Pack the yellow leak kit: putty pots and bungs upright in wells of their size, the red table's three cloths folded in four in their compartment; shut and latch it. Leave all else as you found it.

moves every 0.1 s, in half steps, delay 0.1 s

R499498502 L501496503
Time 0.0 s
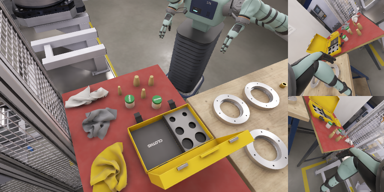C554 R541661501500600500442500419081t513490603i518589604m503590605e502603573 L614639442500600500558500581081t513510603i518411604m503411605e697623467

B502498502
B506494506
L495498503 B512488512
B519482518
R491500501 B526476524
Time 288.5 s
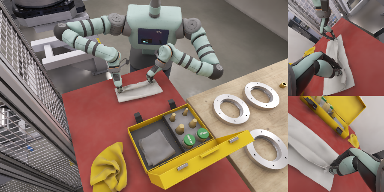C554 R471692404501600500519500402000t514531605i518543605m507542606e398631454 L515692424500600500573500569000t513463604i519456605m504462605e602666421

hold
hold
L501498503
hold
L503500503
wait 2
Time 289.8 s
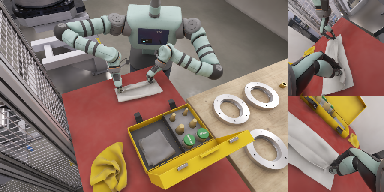C554 R471692404500600500519500402000t513532605i518543606m506543606e398631454 L516692424500600500573500569000t514463604i519455606m504461605e603666421

Rt500481500i500518500m498521500 Lt500523501i499482500m499477502
Ri500516499m499514499 Lt499521500i499484500m500483500
Rt500492500i500508500m499506500 Lt500509500i500493500m500493499
Ri500503500 Li500498500m500497499
Lm500499500
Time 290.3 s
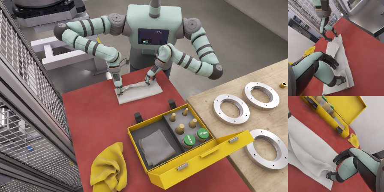C554 R471692404500600500519500402036t513515605i518564605m503564605e398631454 L516692424500600500573500569037t513486604i518435605m503437605e603666421

Lt500499500i500501500
hold
L501496503
R501496503
R501494503
L502496501
hold
R502496501 L501494503
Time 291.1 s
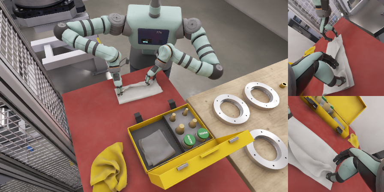C554 R471691404500600500519500402037t513515604i518564606m503564606e398631454 L516692424500600500573500569036t513485604i518436605m503436605e603666421

hold
R501494503
R501490504 L501494503
R501486504 L501488504
R499476504 L503478505
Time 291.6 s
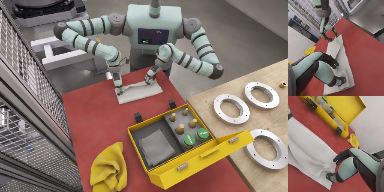C554 R471690404500600500519500402037t513515604i518564606m503564606e398630454 L516691424500600500573500569036t513485604i518436605m503436605e603664421

R499466502 L503470505
R497460495 L499464502500502500500
R494458486500502500500 L497460495
R495460477 L497462489502504501500
R493464475500504500500 L495466484502506501500
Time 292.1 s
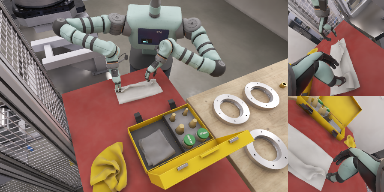C554 R469680401500600500518500402037t513515604i518564606m503564606e398626456 L515682423500600500574500567036t513485604i518436605m503436605e602656419

R495468477 L495470484500504500500
R495474482 L496474486498504499500
R496480486500502500500 L499480491
R499484491 L499486496
R499490496 L501492498
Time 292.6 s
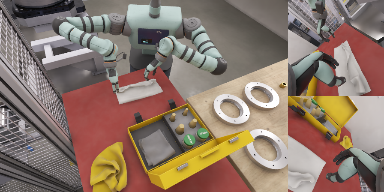C554 R468675396500600500516500401037t513515604i518564606m503564606e399624456 L514676419500600500576500565036t513485604i518436605m503436605e602653418

hold
hold
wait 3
R503498503
hold
hold
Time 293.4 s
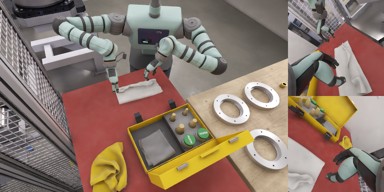C554 R468675396500600500516500401037t513515604i518564606m503564606e399624455 L514676419500600500576500565036t513485604i518436605m503436605e602653418

hold
R503504503 L504502499500502500500
R506512506500498500500 L508510494e508528507
R507522511500496500500 L514516490500502500500
R508528513500494500500e502510494 L517522487500504500500
R510532514498494499500e502510492 L519528485500506500500
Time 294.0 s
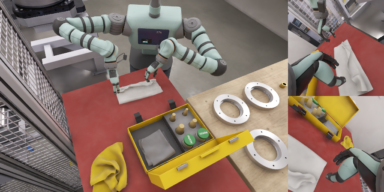C554 R469679397500600500518500402037t513515604i518564606m503564606e399626455 L516679417500600500577500563036t513485604i518436605m503436605e605659420

R510538514500494500500 L520532483
R508540513500494500500 L518534485499504502500
R507540511 L514536488
R504536506 L508534494
R504530501 L504528501
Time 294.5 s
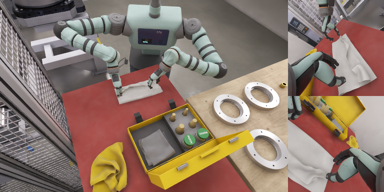C554 R471690400500600500522500403037t513515604i518564606m503564606e399631453 L520689413499600500580500561036t513485604i518436605m503436605e610668425

R502522501 L501520504
R501514503 L501514503
hold
hold
L499498502
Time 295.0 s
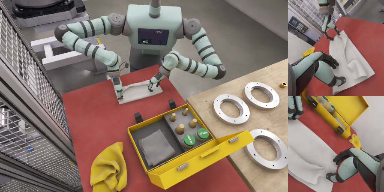C554 R471694400500600500522500403037t513515604i518564606m503564605e399633452 L520694413499600500580500561036t513485604i518436605m503436605e610671427

hold
Rt500501500
hold
Rt500494500i500506500m500506500 L501496504
R499500504t500487500i500511500m500514499 L497496510
R496500505t500479499i500516500m501521499 L495496515
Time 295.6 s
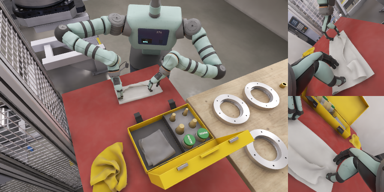C554 R471695400500600500522500403044t513512604i518568606m503568605e399633452 L520694414499600500579500561036t513485604i518436605m503436605e610671426

R496498505t500474497i500522498m501527497 L494496519
R496498505t500474494m501525497 L490498524
R496498505t500484495i499514496m500518496 L490498526
R496498505t500499500i500503499m499501500 L489496528
R498496506t500507503i500498501m499492503 L489496528
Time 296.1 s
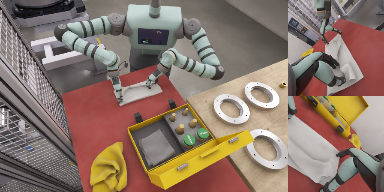C554 R470695401500600500522500403081t513483600i518592603m504598602e398633454 L517694420499600500579500561036t513485604i518436605m503436605e607671425

R498496506m500490504 L489498528
R496496505t500505502m500493502 L488498530
Ri500498501 L489498528e481506494
R496498505m500497500 L489496528e479504493
R496498505 L489496528e481500494
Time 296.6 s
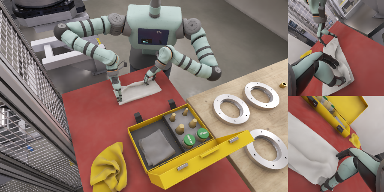C554 R469695402500600500522500403081t513491604i518588605m504588605e397632455 L514694427499600500579500561036t513485604i518436605m503436605e602671423

R498498506 L489498528e481498494
R498498506m500498501 L490498530e479500493
R498498506 L491498529e479500493
R498498506 L490496524e478496495
R496498505 L493496523e482498496
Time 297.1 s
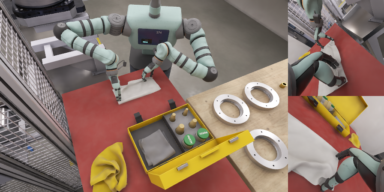C554 R468695403500600500522499403081t513491604i518587605m504588605e396632456 L511694434500600500579500561036t513485604i518436605m503436605e596670421

R496498505m499498500 L494496519
R498498506 L496498513
R499498504 L498498508
hold
hold
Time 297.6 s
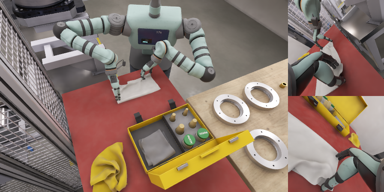C554 R467695403500600500522500403081t513491604i518587605m503586605e396632457 L509694437500600500579500561036t513485604i518436605m503436605e593670420

R501496503t500501500m500498500 L501496503t500501500i500499500m500499500
R501486503t500509501i500494500m500493500 L501486503t500504500i500496500m500496500
R501474503t500515501i500489500m500488500 L499474504
R500460500i500489500m500488500 L495462503500502500500
R497448495t500511500i500489500m500488500 L490456497
R491446482500502500500t500511500i500488500m500488500 L486462477500508500500
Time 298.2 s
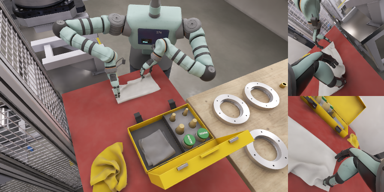C554 R467688403500600500522500402058t513505605i518576605m503575605e396628459 L508688437500600500580500560043t513488604i518433605m503432605e591662417

R483450467500506500500t500506500i500488500m500490500 L482474458500514500500e501510503
R480456456500508500500t500505500i500495500m500495500 L480486445500516500500e499526508
R478462451500510500500t500503500i500496500m500497500 L478494443500518500500e498530508
R477462448499510502500t500503500 L478494443497518501500e496526507
R476464450499508502500t500499500i500499500 L480496445497518501500e492522506
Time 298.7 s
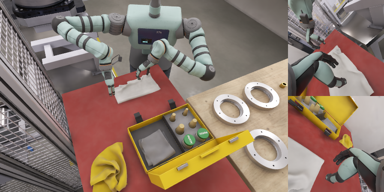C554 R461677392501600500516500401038t513513605i518564605m503564605e397625458 L503683423500600501588499548044t513489604i518432605m503432605e590667418

R480468458497508501500t500506499i500495499m500497499 L484496453499516502500e491516503
R483474467498508499500t500502500i500499500m500499500 L487496460499512502500e489512503
R487480475t500505500i500497500m500499500 L490496472498510499500
R493484483499504502500t500499500i500502500m500501500 L493496481497506501500
R498490493t500499500m500501500 L499498491499502502500
